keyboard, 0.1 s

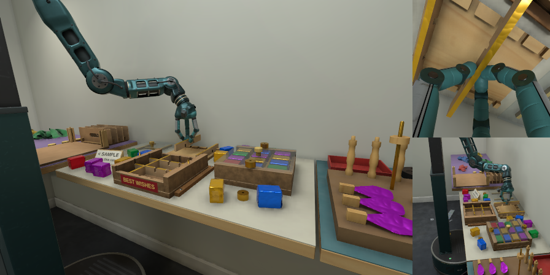R -91 181 824, 0 100 0, -88 0 47, 2, tips 0 -15 153, 6 3 149, -6 3 151. Base. Camera 261, -1 21 98, 100 4 0

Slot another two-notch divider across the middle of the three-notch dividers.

> a7 r7 s22 z12
